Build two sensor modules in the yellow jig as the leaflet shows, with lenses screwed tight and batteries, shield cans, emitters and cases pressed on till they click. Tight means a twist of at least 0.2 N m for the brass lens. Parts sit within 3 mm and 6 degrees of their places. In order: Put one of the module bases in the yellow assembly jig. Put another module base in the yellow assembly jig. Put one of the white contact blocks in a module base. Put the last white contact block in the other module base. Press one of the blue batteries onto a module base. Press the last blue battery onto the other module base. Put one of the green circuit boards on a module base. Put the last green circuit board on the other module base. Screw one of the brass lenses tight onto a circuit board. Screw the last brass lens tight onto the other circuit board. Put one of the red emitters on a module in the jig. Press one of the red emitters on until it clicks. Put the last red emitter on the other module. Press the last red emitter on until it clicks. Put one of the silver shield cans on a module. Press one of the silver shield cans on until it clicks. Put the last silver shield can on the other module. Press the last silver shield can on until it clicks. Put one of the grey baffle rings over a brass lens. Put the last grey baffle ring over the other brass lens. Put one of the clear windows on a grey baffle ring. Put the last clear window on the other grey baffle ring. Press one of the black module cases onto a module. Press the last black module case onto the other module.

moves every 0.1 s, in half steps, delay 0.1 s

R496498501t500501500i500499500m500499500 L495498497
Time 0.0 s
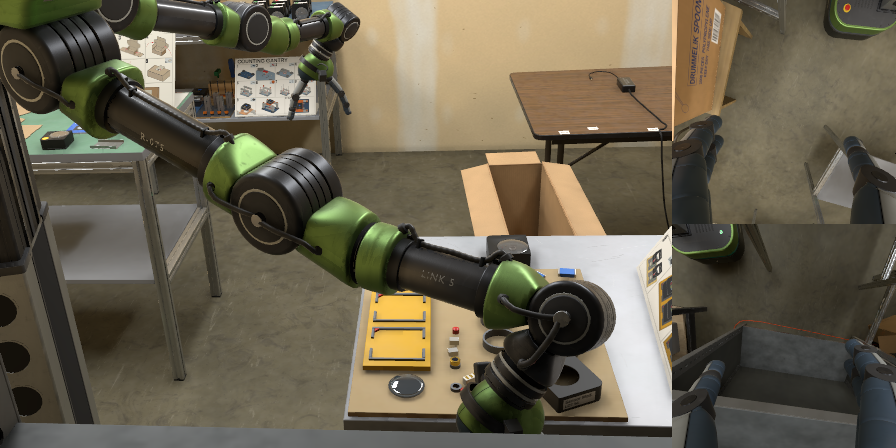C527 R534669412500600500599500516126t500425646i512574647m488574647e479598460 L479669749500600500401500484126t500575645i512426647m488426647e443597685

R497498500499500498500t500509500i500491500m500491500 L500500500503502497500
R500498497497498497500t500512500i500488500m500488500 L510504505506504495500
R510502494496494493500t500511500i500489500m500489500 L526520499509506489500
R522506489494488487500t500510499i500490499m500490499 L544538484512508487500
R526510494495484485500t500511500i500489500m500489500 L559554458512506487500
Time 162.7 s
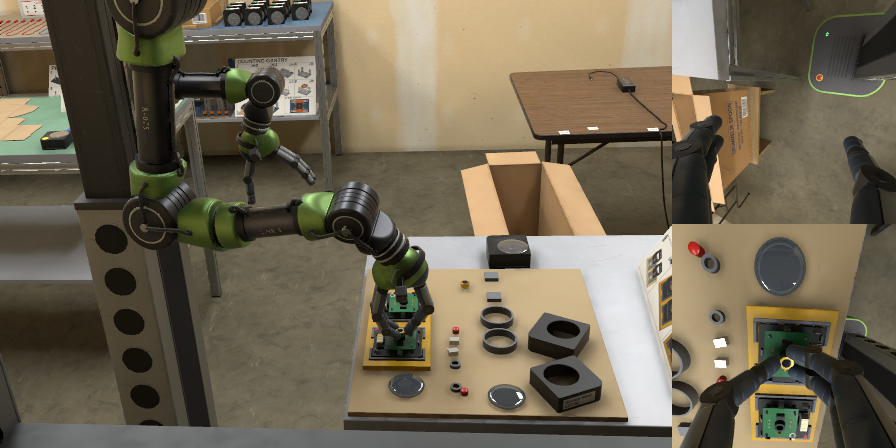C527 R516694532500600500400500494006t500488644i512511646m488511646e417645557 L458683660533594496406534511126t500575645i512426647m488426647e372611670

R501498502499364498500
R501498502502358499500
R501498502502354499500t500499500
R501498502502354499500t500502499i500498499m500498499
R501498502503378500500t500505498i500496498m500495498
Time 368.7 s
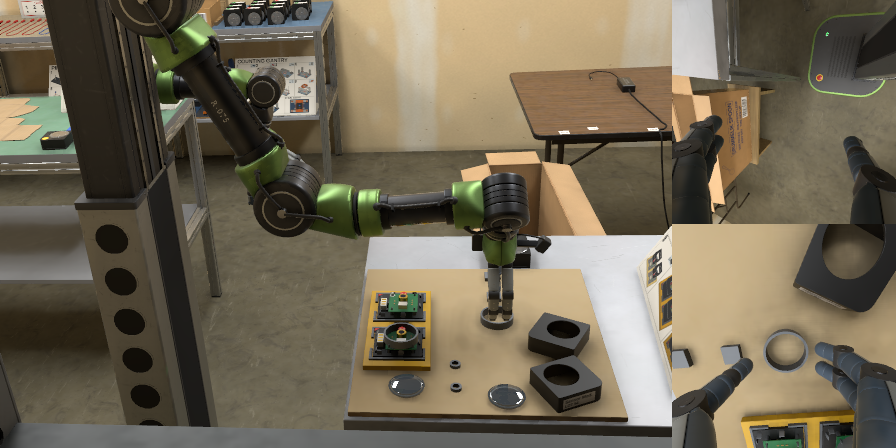C527 R560695552500600500490500401067t500457645i512541647m488542647e473637546 L459683660533594496406534511126t500575645i512426647m488426647e372611670

R497528500
R499526498
R499522498t500504500i500496500m500496500
R499516498t500505500i500495500m500495500
R497510500t500505500i500495500m500495500
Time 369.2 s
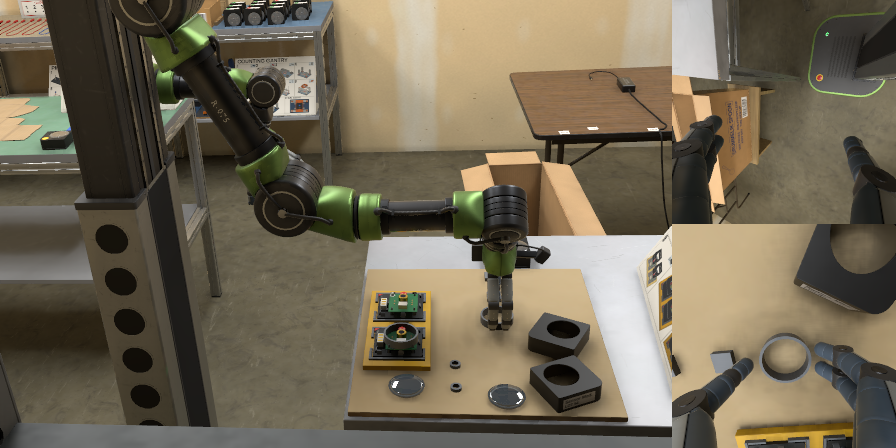C527 R560700551500600500490500401064t500459645i512540647m488540647e473637546 L459683660533594496406534511126t500575645i512426647m488426647e372611670

R498506501t500505500i500495500m500495500
Rt500505500i500495500m500495500
R498500501t500505500i500495500m500495500
Rt500500501i500499500m500499500
Rt500503500i500498500m500498500
Rt500507499i500495499m500495499
Rt500510498i500493499m500493499
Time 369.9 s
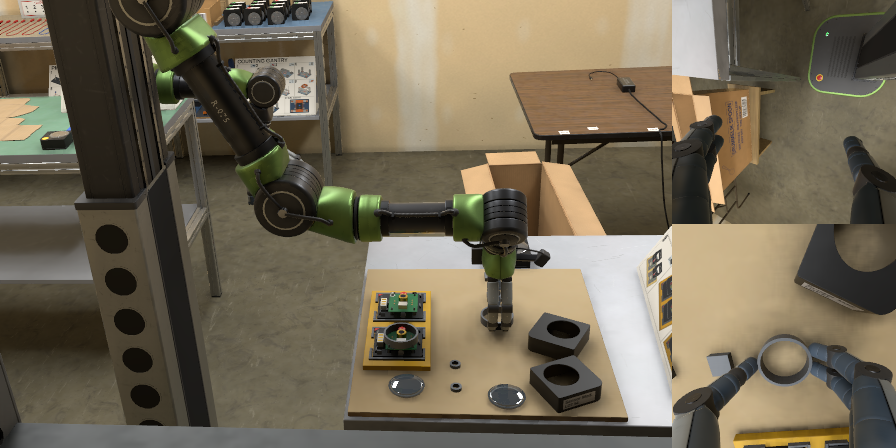C527 R560701552500600500490500401053t500464646i512535647m488535647e473637546 L459683660533594496406534511126t500575645i512426647m488426647e372611670

hold
Rt500509498i500492499m500492499
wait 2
R497492500
R493484501
R480466504
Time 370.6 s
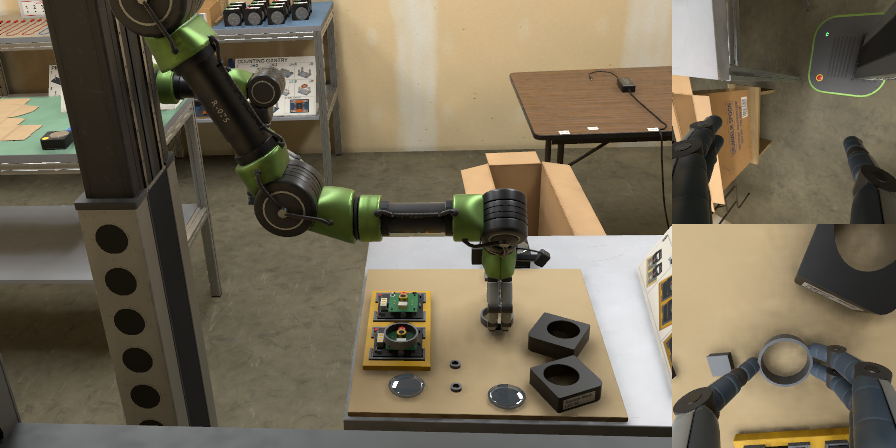C527 R560701552500600500490500401051t500466645i512534647m488534647e473637546 L459683660533594496406534511126t500575645i512426647m488426647e372611670

R462454508
R434446515
R411446518
R386458524
R373472527
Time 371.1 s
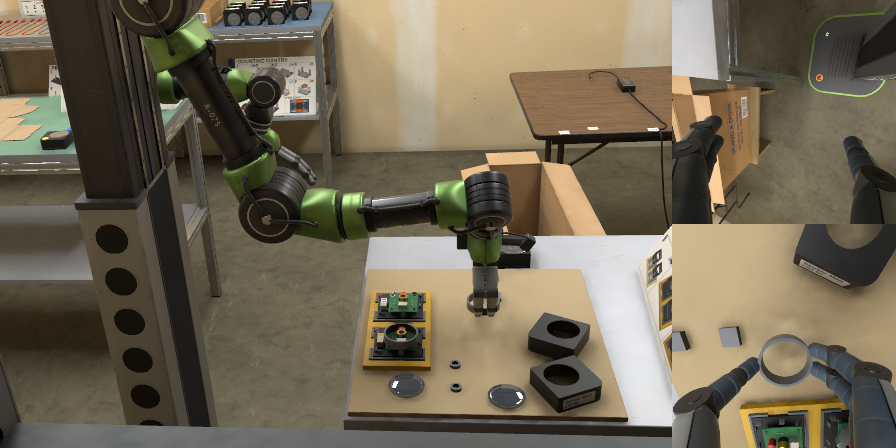C527 R550692554501600500490500401051t500466645i512534647m488534647e460642548 L459683660533594496406534511126t500575645i512426647m488426647e372612670

R366484528
R369492528
R383496523
R405500521
R435502513
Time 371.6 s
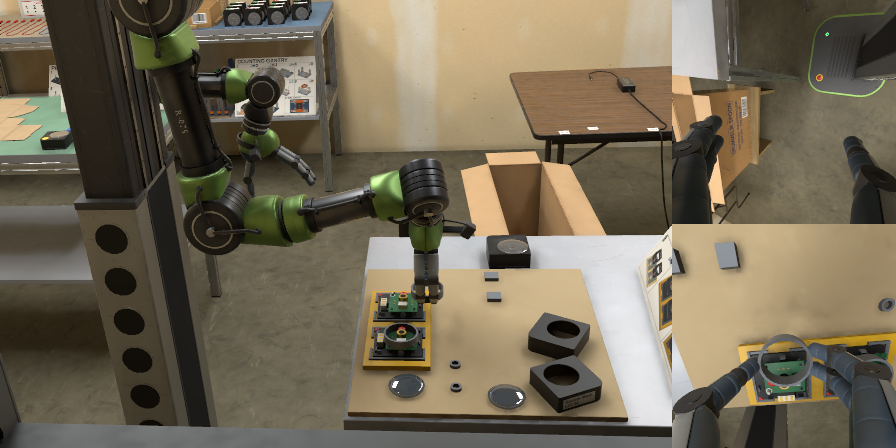C527 R527689559501600500490500401051t500466645i512534647m488534647e441646551 L458683660533594496406534511126t500575645i512426647m488426647e372612670

R462506508
R483506504
R493504501
hold
hold
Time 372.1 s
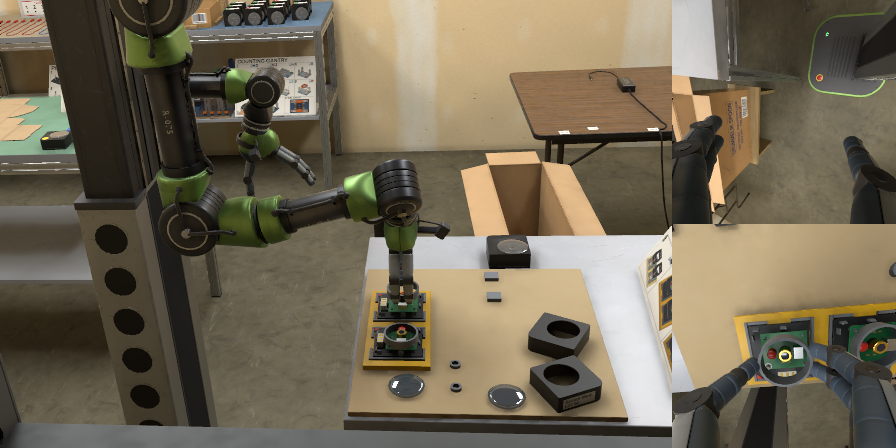C527 R519690560500600500490500401051t500466645i512534647m488534647e432646552 L458683660533594496406534511126t500575645i512426647m488426647e372611670

hold
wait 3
R500504500
R500508500
R500512500
R500514500
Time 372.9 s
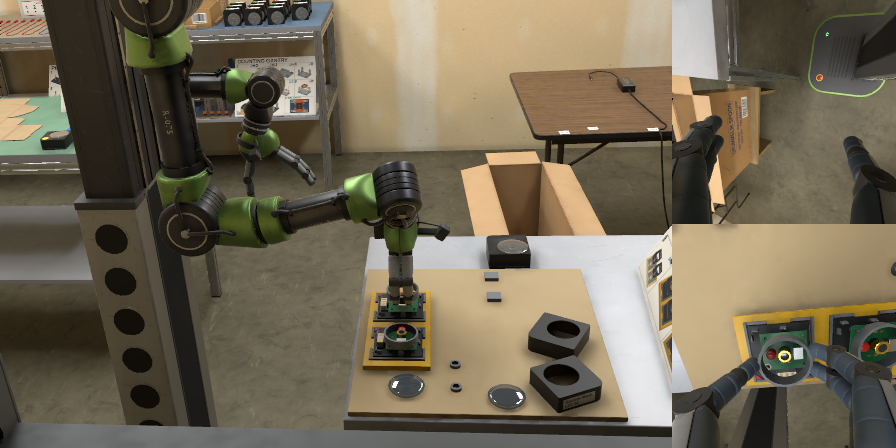C527 R519691560500600500490500401051t500466645i512534647m488534647e432646552 L458683660533594496406534511126t500575645i512426647m488426647e372611670

R500514500
R500514500
R500514500
R500512500
hold
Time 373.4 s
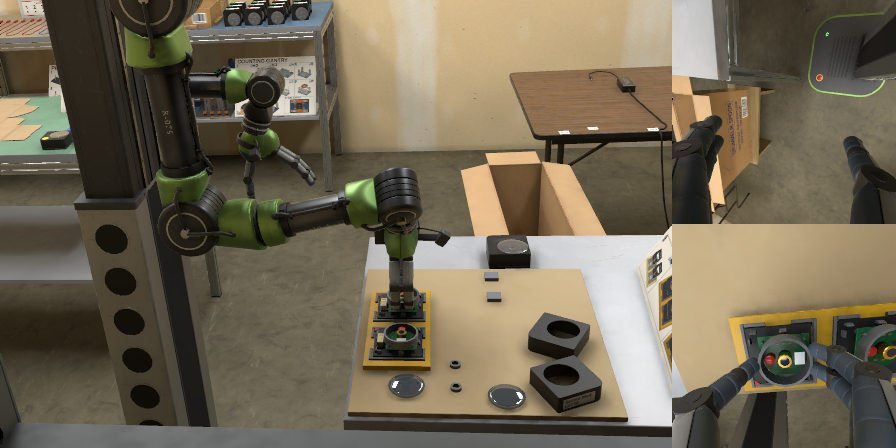C527 R519694560500600500490500401051t500466645i512534647m488534647e432646552 L458683660533594496406534511126t500575645i512426647m488426647e372611670

R497506500
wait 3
R500500500
hold
hold
Rt500504499i500496499m500496499
Rt500499500i500499500m500499500
Rt500499500i500502500m500502500
Rt500498500i500503500m500503500
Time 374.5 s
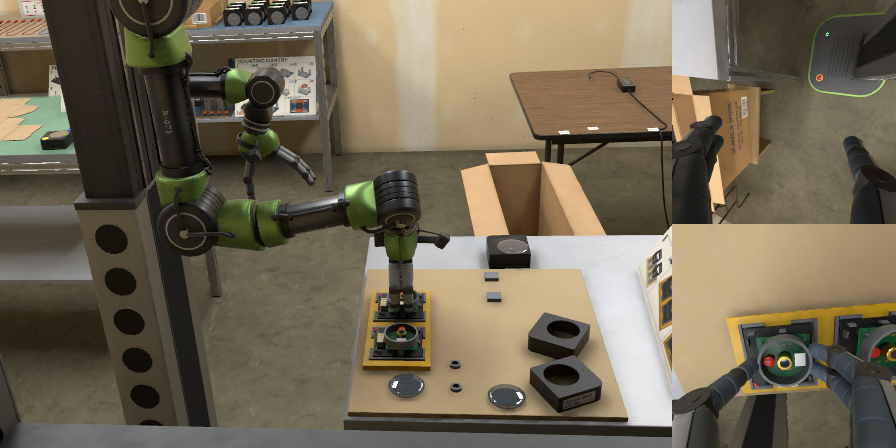C527 R519695560500600500490500401053t500464645i512534647m488534647e432646552 L458683660533594496406534511126t500575645i512426647m488426647e372611670

Rt500497500i500504500m500504500
Rt500495500i500504500m500504500
hold
Ri500502500
hold
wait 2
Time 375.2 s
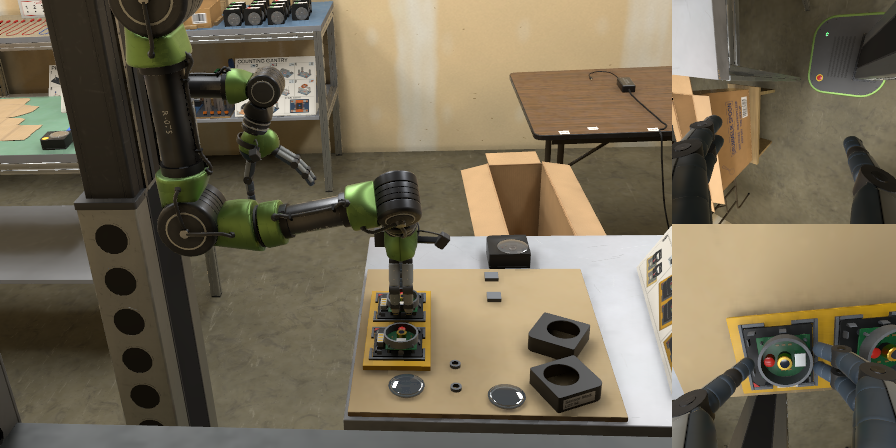C527 R519695560500600500490500401063t500459645i512540647m488539647e432646552 L458683660533594496406534511126t500575645i512426647m488426647e372611670

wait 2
R500498500
R500490500
R500478500
R500468500
R500462500
R497466500
hold
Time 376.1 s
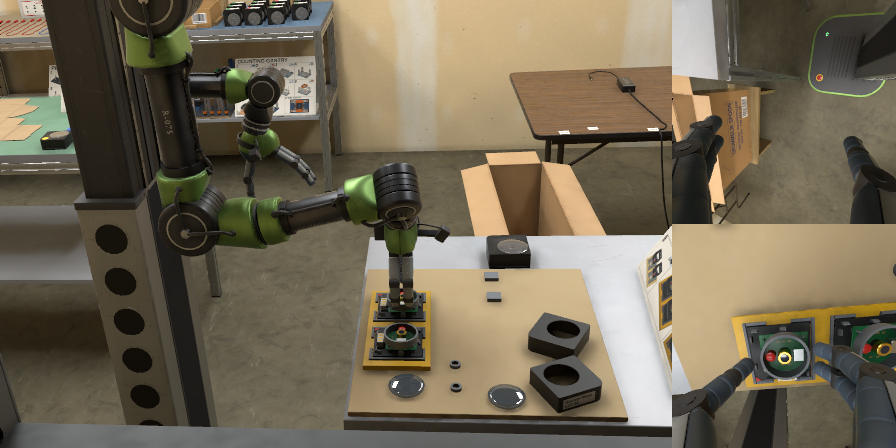C527 R519691560500600500490500401063t500459645i512540647m488539647e432646552 L458683660533594496406534511126t500575645i512426647m488426647e372611670

R500488500
hold
hold
hold
hold
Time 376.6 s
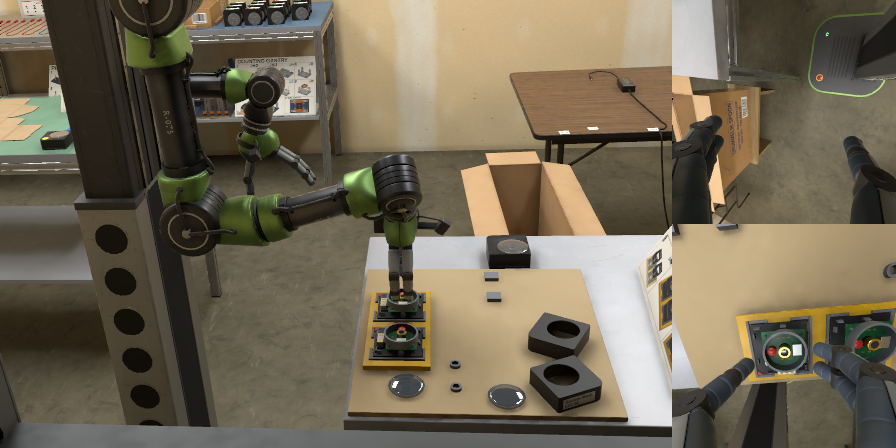C527 R519688560500600500490500401063t500459645i512540647m488539647e433646552 L458683660533594496406534511126t500575645i512426647m488426647e372611670

Rt500498501i500502500m500502500
Rt500490503i500510502m500511502
Rt500479503i500522502m500522502
Rt500472500i500525501m500525501
Rt500477498i500525498m500524498
Rt500486497
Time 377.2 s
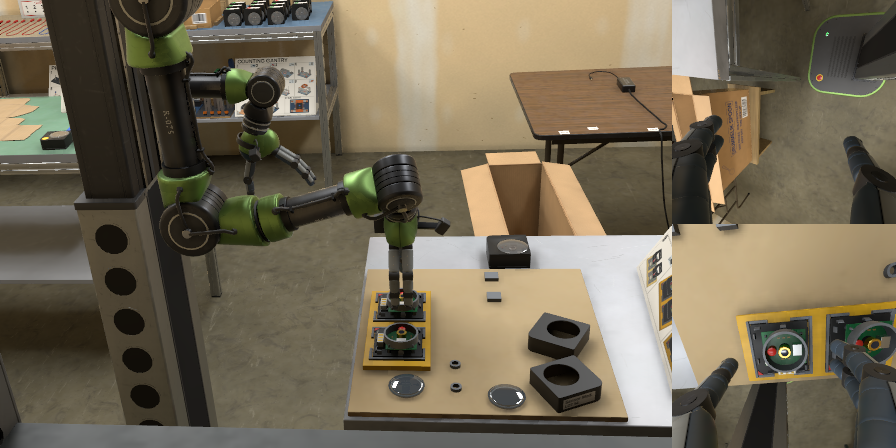C527 R519688560500600500490500401110t500435648i512562649m488562649e433646552 L458683660533594496406534511126t500575645i512426647m488426647e372611670

Rm500508498
Rt500497499
hold
R500500497500496500500t500509500i500492500m500492500
R503500492500488500500t500513500i500488500m500488500
R510500478500476494500t500512500i500489500m500489500
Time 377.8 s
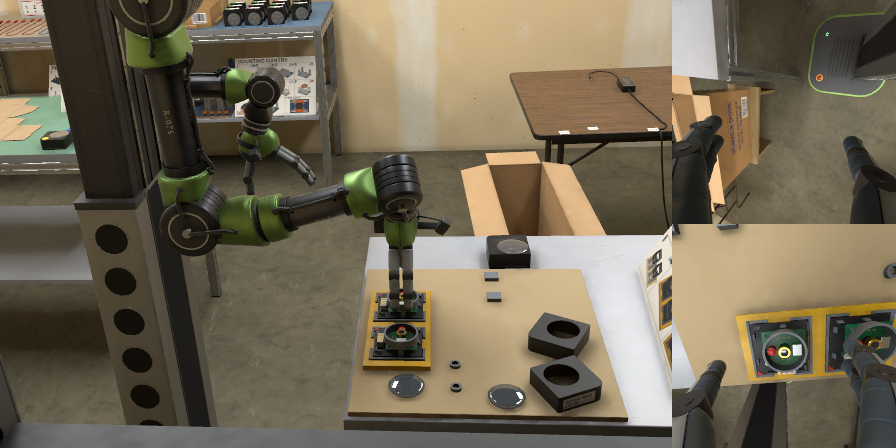C527 R519688560500600500492500400116t500433646i512566647m488566647e433646552 L458683660533594496406534511126t500575645i512426647m488426647e372611670

R519498463500464484500t500511499i500490499m500489499
R527496448497454471500t500512500i500490500m500489500
R531492437489450457500t500512500i500489500m500489500
R529486433483448449500t500512500i500489500m500488500
R528482434473446447500t500512495i500489498m500488496
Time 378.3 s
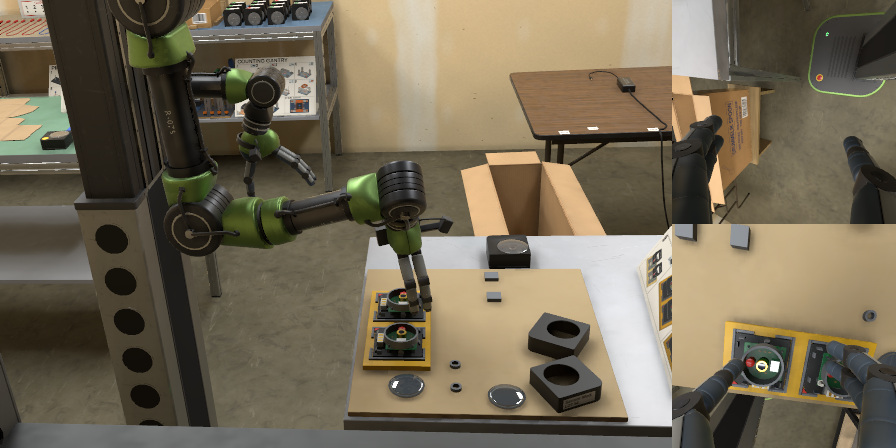C527 R524687552516599499517497401086t500449646i512552647m488551647e435646551 L459683660533594496406534511126t500575645i512426647m488426647e372611670

R528480437466442450500t500512490i500489493m500488491
R526480444460440456500t500506493i500489490m500494494
R525480450455438462500t500504494i500495493m500496493
R524482454450438469500t500502499i500499500m500499499
R523486456448436476500t500508497i500496501m500494498
